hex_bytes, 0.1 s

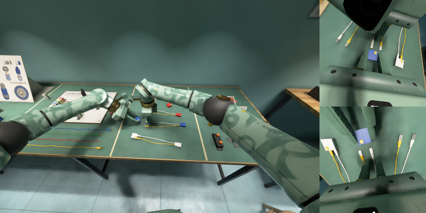R -59 480 383, 0 100 0, 3 0 100, 16. L -133 471 381, 71 70 -2, -2 -1 -100, 26. Base. Camera 507, 0 70 71, 100 0 0

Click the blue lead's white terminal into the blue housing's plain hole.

7F880482C800800800DAA800800800800800800FF3800800800
